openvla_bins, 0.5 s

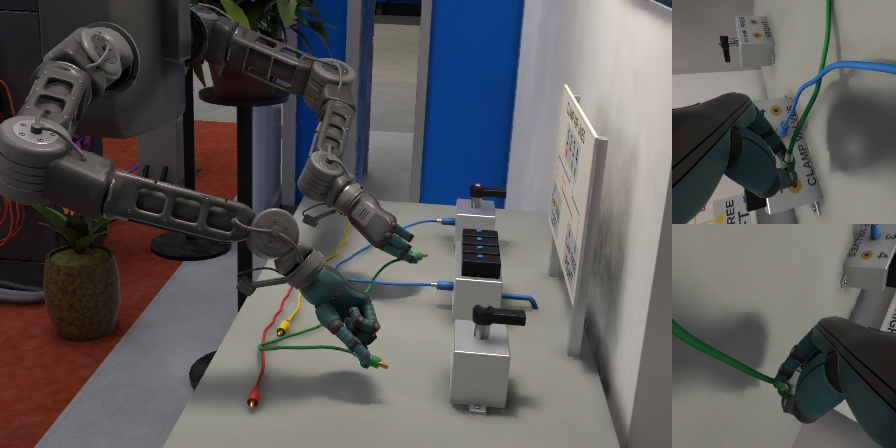R 38 194 1304, 39 80 -46, 62 14 77, 0, tips 4 39 121, 20 56 125, 7 45 63, -10 43 56. L 136 59 1673, 76 52 40, -25 -34 91, 2, tips 15 -36 124, 16 -60 125, 6 -45 62, -10 -43 56. Base. Camera 1518, 3 -94 -33

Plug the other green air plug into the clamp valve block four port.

148 126 133 114 61 115 0 126 117 134 126 138 135 128 129 127 128 129 127 123 148 83 128 171 144 1 128 128 128 128 128 128 128 128 128 128 128 128 128 128 128
